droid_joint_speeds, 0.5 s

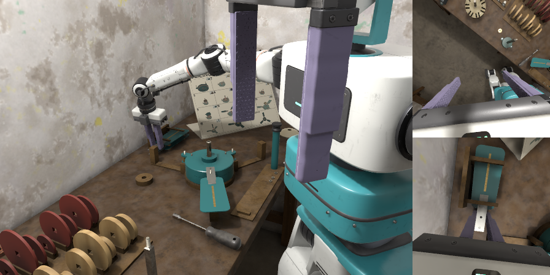R joints 83 74 -112 48 -83 71 -70, 350 -725 40, -14 -14 -98, -70 71 0, 27. L joints -18 140 53 91 -40 106 -139, 362 251 493, 0 0 -100, 0 -100 0, 128. Torso joints 376. Base. Camera 509 522 626, -26 -87 -41, -95 30 -3

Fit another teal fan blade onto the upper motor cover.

[0.09, 0.02, -0.06, 0.13, 0.05, 0.13, 0.76, 0.91, 0.00, 0.00, 0.00, 0.00, 0.00, 0.00, 0.00, 0.00, 0.001, 0.000, 0.000, 0.000]
